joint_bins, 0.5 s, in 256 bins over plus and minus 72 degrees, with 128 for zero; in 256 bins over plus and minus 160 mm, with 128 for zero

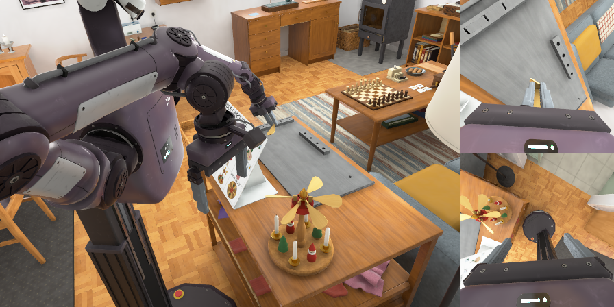R joints 163 47 -116 138 -76 54 -154, 292 -163 1242, 0 0 -100, -50 -87 0, 110. L joints 68 102 -105 83 -28 14 -22, 363 657 911, 45 2 -89, 88 -20 44, 11. Torso joints 814. Base. Camera 406 -627 1651, -16 81 -57, 99 13 -9

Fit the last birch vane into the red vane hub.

128 128 128 128 128 128 128 255 125 125 143 142 109 124 104 22 128 128 128 128
